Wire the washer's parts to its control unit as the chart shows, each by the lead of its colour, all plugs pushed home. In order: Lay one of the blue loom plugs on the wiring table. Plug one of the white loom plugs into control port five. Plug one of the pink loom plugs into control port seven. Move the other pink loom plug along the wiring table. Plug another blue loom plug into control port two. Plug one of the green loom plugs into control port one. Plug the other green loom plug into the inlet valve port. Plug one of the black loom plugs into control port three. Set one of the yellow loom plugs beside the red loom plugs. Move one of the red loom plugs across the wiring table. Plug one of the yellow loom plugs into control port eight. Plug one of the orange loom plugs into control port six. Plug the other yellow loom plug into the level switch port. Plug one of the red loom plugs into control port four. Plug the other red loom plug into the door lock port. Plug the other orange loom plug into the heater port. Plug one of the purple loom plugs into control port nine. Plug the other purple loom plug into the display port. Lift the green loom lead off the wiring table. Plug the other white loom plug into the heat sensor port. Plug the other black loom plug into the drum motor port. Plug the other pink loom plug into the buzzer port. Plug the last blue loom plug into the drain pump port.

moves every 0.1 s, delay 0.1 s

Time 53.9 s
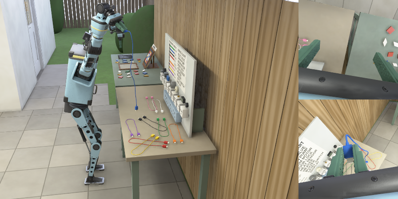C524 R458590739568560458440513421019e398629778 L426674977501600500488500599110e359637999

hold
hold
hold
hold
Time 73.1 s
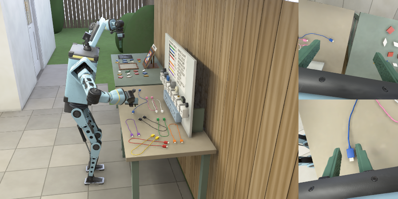C524 R462764827505573568600498495030e396710748 L426673977501600500488500599110e359637999

R501469501487481496500e519494507
R502473502485479495500
R502475502485478495500
R502476502485478495500
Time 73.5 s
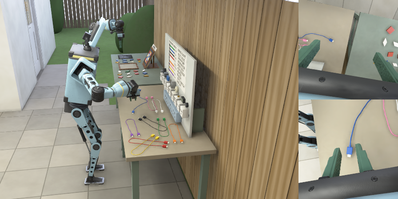C524 R463751827493586551596493525030e406708752 L426674977501600500488500599110e359637999

R503476502484478495500
R503475502484478494500
R503475502485478494500
R503474502487477493500
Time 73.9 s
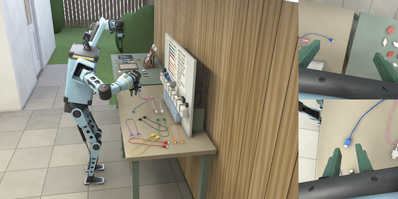C524 R464741827488596526582495557030e418706760 L426674977501600500488500599110e359637999

R504475503489477491500
R505474503490476490500e516482512
R506474503492476489500e512474507
R506474504494477488500e507473503
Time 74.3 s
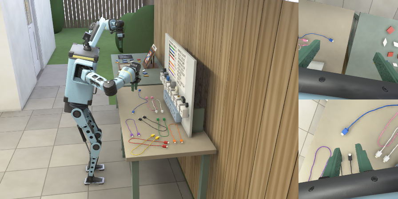C524 R466729828497600508556495583030e425698765 L426674977501600500488500599110e359637999

R506475505495476488500e504480503
R507473505496476488500e502480502
R507473505496476488500e500480500
R506475505496477488500
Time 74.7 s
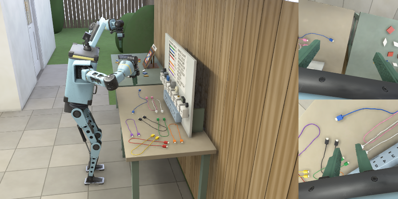C524 R469718830513599503522494597030e426689766 L426674977501600500488500599110e359637999

R506475505496478488500
R505478504497480489500
R505481504497483491500
R504486503498488494500
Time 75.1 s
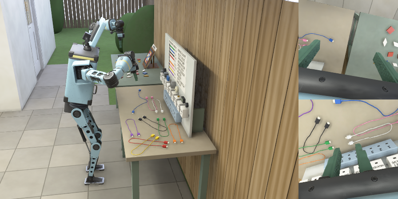C524 R472708832528596504491499600030e426686766 L426674977501600500488500599110e359637999

R502493502499493497500
R501497501
R500499500
R500500500500500500500
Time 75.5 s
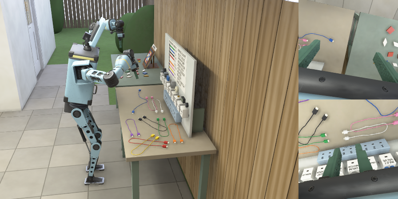C524 R472706833530595505485500599030e426685766 L426674977501600500488500599110e359637999

hold
R500504500 L501503500
R501512500500500501500e506515501 L503510500500500501500e506510503
R502520500500500502500e512529502 L504519501500500502500e510520505
R502527500e515537502 L503525501500500502500e510529507
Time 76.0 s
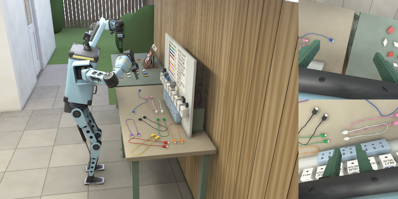C524 R472710833529596505484500599030e429692767 L427677977500600500488500599110e362641999

R501524501500500500500e513536501 L501524500e506531508
R499524500e511535501 L498525499e505531508
R498521500e509531501 L498521499e504528506
R499518500e508527501 L499518500e503526504
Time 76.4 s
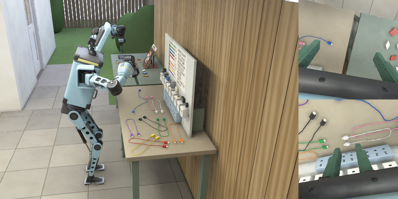C524 R473722833528596505484500599030e434707767 L427689977499600500488500599110e364654999

R500517500e508526502 L499518500e503526503
R500518500e508528502 L499519500e502526503
R499519500500500499500e507528502 L499519500e502526503
R499518500e506526502 L498518499500500499500e502525503
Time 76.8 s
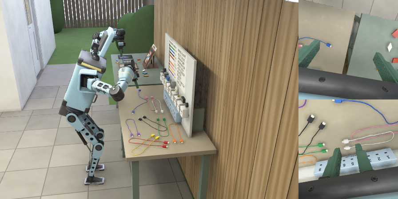C524 R472730833529596505484500599030e437719768 L427697977499600500488500599110e366666999

R499517500e505522501 L498517499e501524503
R500515500500500499500e504518500 L499516500e501522501
R500511500e505516501 L499512500500500500500e501520500
L499505500500500499500e500512500
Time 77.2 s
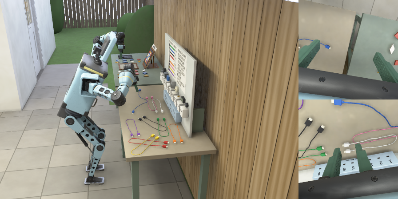C524 R472737833530595505484500599030e439727768 L426704977500600500488500599110e366676999

hold
hold
R500502500500500500500 L500502500
hold
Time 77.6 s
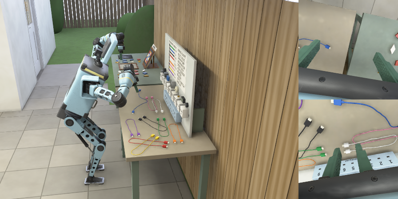C524 R472737833530595505484500599030e439728768 L426704977501600500488500599110e366676999

R500501500500500500507
R505504501500504500500e500496500
R513508501499510499500e501494500
R523513502499516497500e504492505
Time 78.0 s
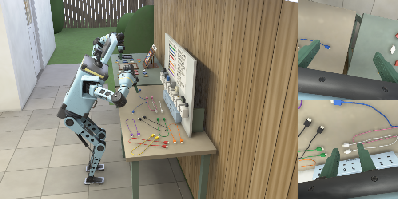C524 R474738833531595503489500599037e440726768 L426705977501600500488500599110e366677999

R530518504498521497500e508489510
R535521504498525496500e510486513
R538522504498528496500e512483516
R539523504498529496500e514483520
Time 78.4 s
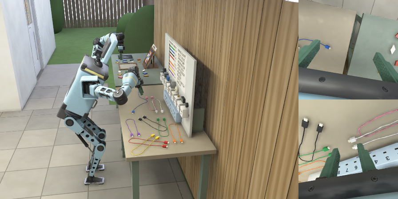C524 R487746834534593489522503598037e444721774 L426705977501600500488500599110e366676999

R538522504498529495500e516482526
R538522505498529495500e517484530
R538522504498528495500e519494535
R538523504498528495500e519504537
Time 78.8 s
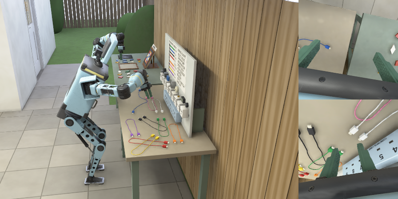C524 R504756836531591472561504579037e451715786 L426705977501600500488500599110e366676999

R536523505498528495500
R533522505498527496500
R529520505498524496500
R522516504498518497500
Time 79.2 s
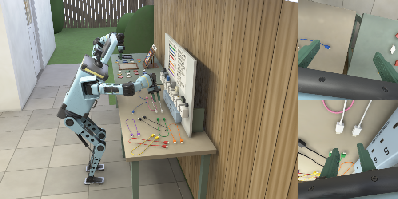C524 R519765838521588458588502548037e459719804 L426705977501600500488500599110e366676999

R514513503499513498500
R508507501499507499500
R503503500
hold
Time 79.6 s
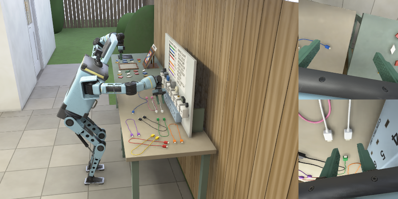C524 R524769838516587452595501532037e460721811 L426705977501600500488500599110e366676999

hold
R501510497
R503520493
R504527490500499500500
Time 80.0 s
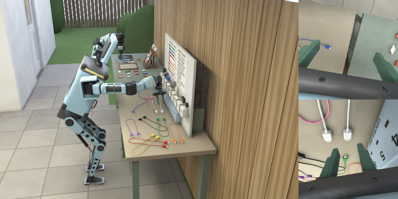C524 R525772837516586452594501533037e460723810 L426705977501600500488500599110e366676999

R504528490
R502525492501499500500
R501518496
R500510499
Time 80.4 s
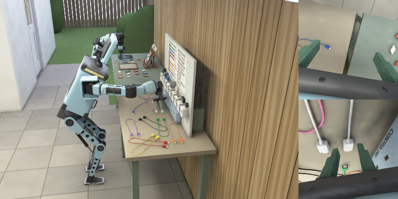C524 R526783834517587453594500534037e460728808 L426705977501600500488500599110e366676999

hold
R500500500
hold
R500500500500500500463
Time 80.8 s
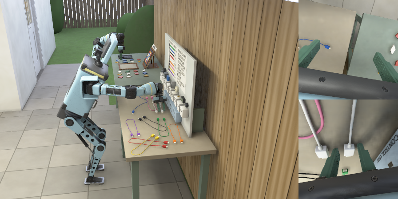C524 R526785834517587453594500534037e460729808 L426705977501600500488500599110e366676999

hold
R500500500
hold
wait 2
R499491500500496500500
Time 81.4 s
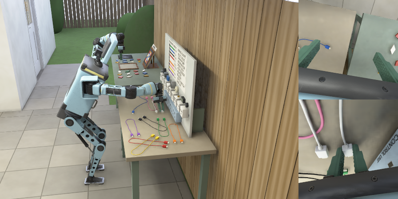C524 R526785834517587453594500534019e460729808 L426705977501600500488500599110e366676999

R499483500500491500500
R500481500500484500500
R500486501500478500500
R501490501500473500500
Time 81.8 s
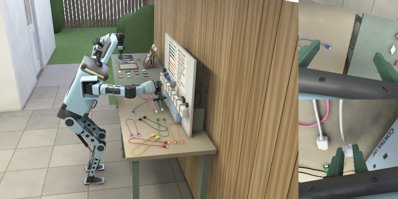C524 R526778834525587457586500550019e458725801 L426705977501600500488500599110e366676999

R502493502500471501500
R502494502500471501500
R502494503500471501500
R501494503501470501500
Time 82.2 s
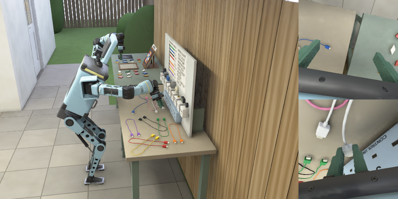C524 R526775835540587471557501582019e454723791 L426705977501600500488500599110e366676999

R501494503501470500500
R501494503501471500500
R501495504500472500500
R503498504500474501500
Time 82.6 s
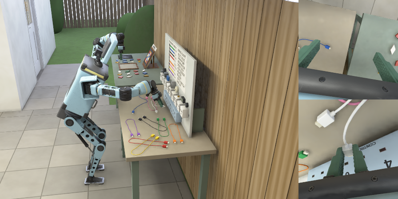C524 R527773836548588492516500599019e450722782 L426705977501600500488500599110e366676999

R506501504500477501500
R510504503500484500500
R512506502500492500500
R508504502500497500500
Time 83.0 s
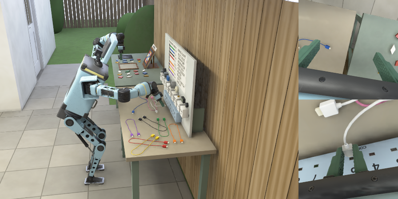C524 R530774837547588506487500599019e449724781 L426705977501600500488500599110e366676999

hold
hold
hold
hold
